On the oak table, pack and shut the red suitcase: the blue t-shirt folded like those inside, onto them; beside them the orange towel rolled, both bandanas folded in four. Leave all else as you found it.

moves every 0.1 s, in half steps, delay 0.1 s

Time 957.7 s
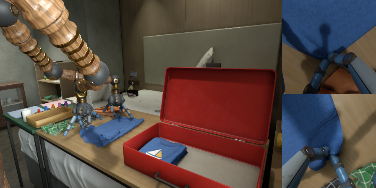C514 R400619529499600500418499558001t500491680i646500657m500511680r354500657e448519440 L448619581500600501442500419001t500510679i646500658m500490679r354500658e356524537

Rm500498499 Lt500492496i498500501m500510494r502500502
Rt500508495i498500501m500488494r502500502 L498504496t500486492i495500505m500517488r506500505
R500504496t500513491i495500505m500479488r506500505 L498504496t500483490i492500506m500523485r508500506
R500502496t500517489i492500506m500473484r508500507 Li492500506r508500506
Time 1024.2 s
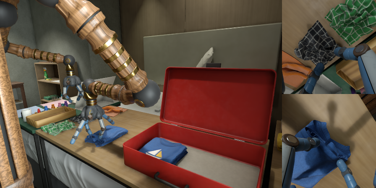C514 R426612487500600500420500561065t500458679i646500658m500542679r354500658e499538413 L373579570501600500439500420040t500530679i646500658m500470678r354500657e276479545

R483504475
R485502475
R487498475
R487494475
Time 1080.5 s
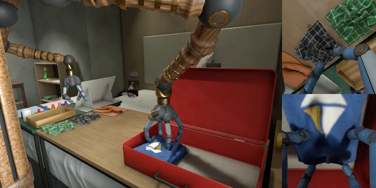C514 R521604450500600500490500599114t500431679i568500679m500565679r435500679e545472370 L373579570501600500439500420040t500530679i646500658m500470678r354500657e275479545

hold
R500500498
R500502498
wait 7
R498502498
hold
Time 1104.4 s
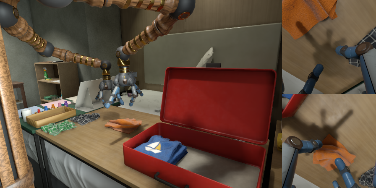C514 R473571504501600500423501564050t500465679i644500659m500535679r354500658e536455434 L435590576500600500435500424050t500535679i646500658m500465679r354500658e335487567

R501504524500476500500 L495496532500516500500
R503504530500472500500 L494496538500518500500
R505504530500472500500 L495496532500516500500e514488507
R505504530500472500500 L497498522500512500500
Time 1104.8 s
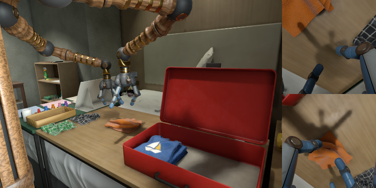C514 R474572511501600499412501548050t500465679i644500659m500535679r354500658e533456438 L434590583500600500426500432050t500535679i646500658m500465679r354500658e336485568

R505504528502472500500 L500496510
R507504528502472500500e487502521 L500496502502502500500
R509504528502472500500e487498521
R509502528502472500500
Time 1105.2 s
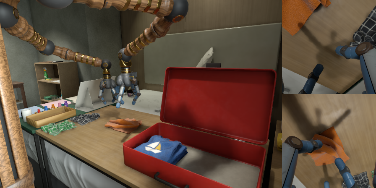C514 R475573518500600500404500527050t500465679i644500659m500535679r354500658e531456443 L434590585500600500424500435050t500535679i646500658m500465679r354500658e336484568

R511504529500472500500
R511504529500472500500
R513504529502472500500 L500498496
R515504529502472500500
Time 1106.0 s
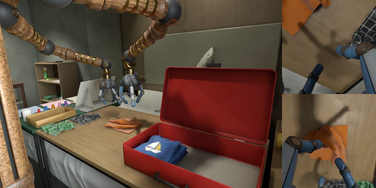C514 R481576532500600500401500484050t500465679i644500659m500535679r354500658e526459450 L434590585500600500424500435050t500535679i646500658m500465679r354500658e336484568

R519508533502472500500e485516517
R521506533502472500500
R523508533502472500500
R524508535502472498500
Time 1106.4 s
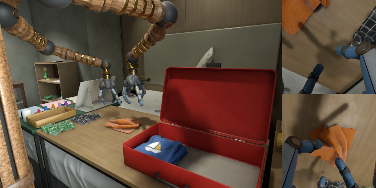C514 R485578540500600500407500463050t500465679i644500659m500535679r354500658e523462453 L434590585500600500424500435050t500535679i646500658m500465679r354500658e336484568

R524512535500474498500
R523510533500476500500
R523508529502478500500e479516521
R517506521502484500500
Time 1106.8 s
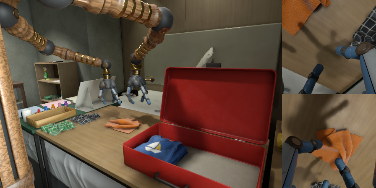C514 R491581548500600499416499446050t500465679i644500659m500535679r354500658e519466457 L434590585500600500424500435050t500535679i646500658m500465679r354500658e336484568

R511502513502490498500
R506500504502494498500
R502498500
hold
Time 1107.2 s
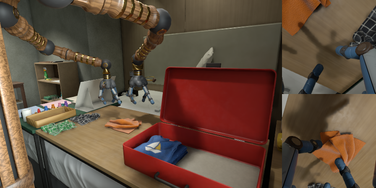C514 R492582550500600500419500441050t500465679i644500659m500535679r354500658e518466458 L434590585500600500424500435050t500535679i646500658m500465679r354500658e336484568

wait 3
R500496496
hold
hold
R500498496
hold
hold
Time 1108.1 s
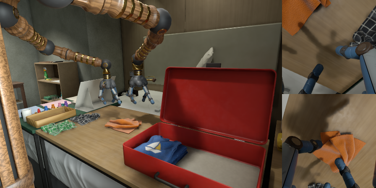C514 R492581550500600500419500441050t500465679i644500659m500535679r354500658e518466458 L434590585500600500424500435050t500535679i646500658m500465679r354500658e336484568

R502504500
R506510506502500498500
R509518512
R511526515502500498500
R513532517504500496500
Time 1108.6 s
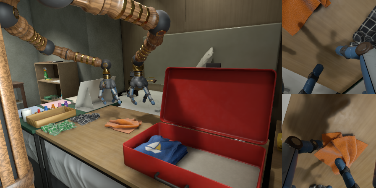C514 R494585553501600501419501441050t500465679i644500659m500535679r354500658e515470460 L434590585500600500424500435050t500535679i646500658m500465679r354500658e336484568

R515536519504500494500
R515538519504500494500e469530523
R511542517504500496500e467530523
R511542515504500494500
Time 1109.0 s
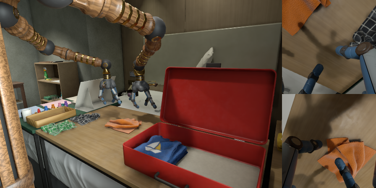C514 R497593557504600503419505441050t500465679i644500659m500535679r354500658e510476464 L434590585500600500424500435050t500535679i646500658m500465679r354500658e336484568

R508544510506500494500
R504544504506502494500
R502546502
R500548498
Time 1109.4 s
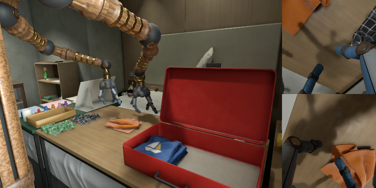C514 R499604560507600505419509442050t500465679i644500659m500535679r354500658e505483465 L434590585500600500424500435050t500535679i646500658m500465679r354500658e336484568

R500546496502500498500
R500540498e467532511
R500536496e467528513
R500526498
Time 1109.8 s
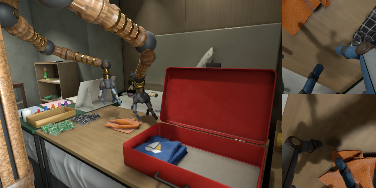C514 R499614560508600506419510442050t500465679i644500659m500535679r354500658e500489467 L434590585500600500424500435050t500535679i646500658m500465679r354500658e336484568

R498518496
R500508496
hold
hold
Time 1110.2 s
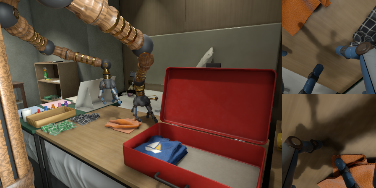C514 R499618560508599506419510442050t500465679i644500659m500535679r354500658e498491467 L434590585500600500424500435050t500535679i646500658m500465679r354500658e336484568

hold
hold
R500498496
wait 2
R500500496
hold
Rm500501500
hold
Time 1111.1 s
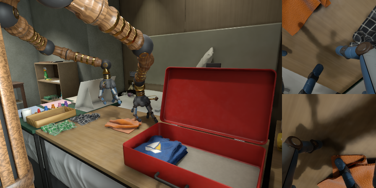C514 R499618560508599506419510442050t500465679i644500659m500534678r354500658e498492467 L434590585500600500424500435050t500535679i646500658m500465679r354500658e336484568

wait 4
R500500496
hold
R502500494
R506500492m501501501
R511500488
R515500485m502502501
R519500483
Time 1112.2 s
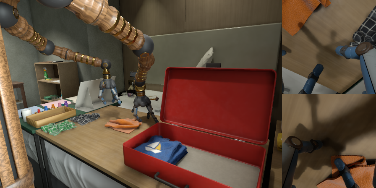C514 R501618559508599506419510442049t500465679i644500659m499534678r354500658e500492465 L434590585500600500424500435050t500535679i646500658m500465679r354500658e336484568

R519500483
R521500481
R521500481
R521500483m502503501
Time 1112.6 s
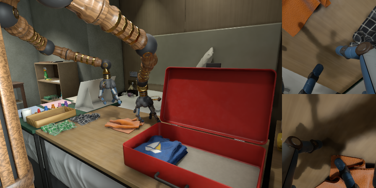C514 R505618556508599506419510442050t500465679i644500659m499534678r354500658e504491462 L434590585500600500424500435050t500535679i646500658m500465679r354500658e336484568

R521500483
R519500481
R519500483
R517500485m502502502
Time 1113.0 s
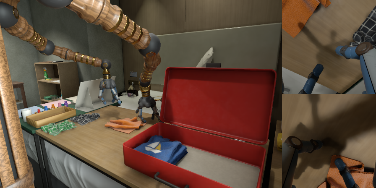C514 R509618553508599506419510442050t500465679i644500659m500535678r354500658e507491460 L434590585500600500424500435050t500535679i646500658m500465679r354500658e336484568

R511502486
R508502490
R506500492m503503501
hold
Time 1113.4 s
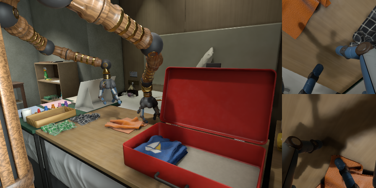C514 R511618551508600506419510442050t500465679i644500659m500534679r354500658e509491458 L434590585500600500424500435050t500535679i646500658m500465679r354500658e336484568

hold
hold
L506498492
Rm501503502 L515500487500502500500
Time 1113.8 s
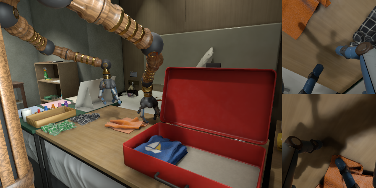C514 R512618551508600506419510442050t500465679i644500659m501534679r354500658e509491458 L434590585500600500424500435050t500535679i646500658m500465679r354500658e337484568

L525504481
L535506478500504500500
L541508472
L543512470500504500500e550512496
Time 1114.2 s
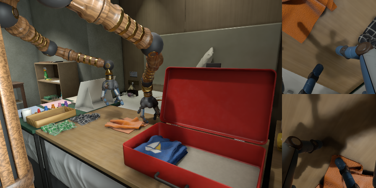C514 R512618551508600506419510442050t500465679i644500659m501534679r354500658e509491458 L441592580500600500423500436050t500535679i646500658m500465679r354500658e343487568

L545516470500506500500e556508497
Rm501504501 L543520472500506500500e554514492
Rm500504501 L543522472500506500500
R500502496 L541524472
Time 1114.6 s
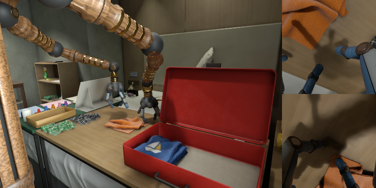C514 R512618551508600506419510442050t500465679i644500659m500535679r354500658e509491458 L451596575500600499420499440050t500535679i646500658m500465679r354500658e353489566

L541524472502504500500
L541526474
L539530476
L535534480e547522482
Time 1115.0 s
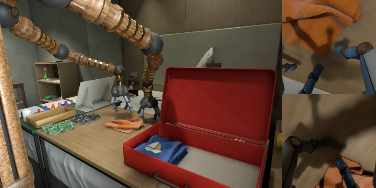C514 R512618551508600506419510442050t500465679i644500659m500535679r354500658e509491458 L460603569499600500419499441050t500535679i646500658m500465679r354500658e363494563

L525542485e539522482
L512548491e529526481
L504546494e521528481
L500542496e517526483
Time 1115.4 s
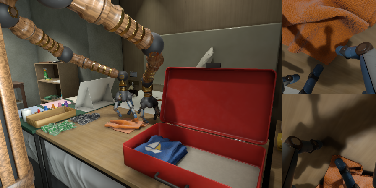C514 R512618551508600506419510442050t500465679i644500659m500535679r354500658e509491458 L464613567499600500419499441050t500535679i646500658m500465679r354500658e369499560

L498532498e513522485
L500520498e511514488
L500508498e510506492
hold
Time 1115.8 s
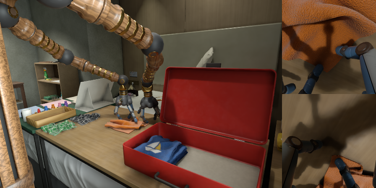C514 R512618551508600506419510442050t500465679i644500659m500535679r354500658e509491458 L464618568499600500419499441050t500535679i646500658m500466679r354500658e371502558

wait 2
Lm501499500
L500500498
L500504498
L500504496
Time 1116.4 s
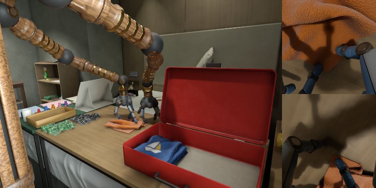C514 R512618551508600506419510442050t500465679i644500659m500535679r354500658e509491458 L464619568500600500419500441050t500535679i646500658m500466678r354500658e371502558

L498506496
hold
hold
L500504498m500499501
hold
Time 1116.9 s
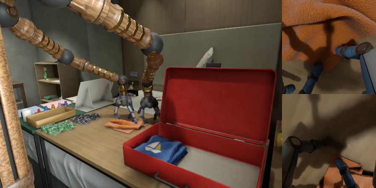C514 R512618551508599506419510442050t500465679i644500659m500535679r354500658e509491458 L464619568500600500419500441050t500535679i646500658m500466678r354500658e371502558

hold
Lm501498502
Lt500498500m500500501
Lt500496501m500503501
Lt500496500m500504500
Lt500495500m500504500
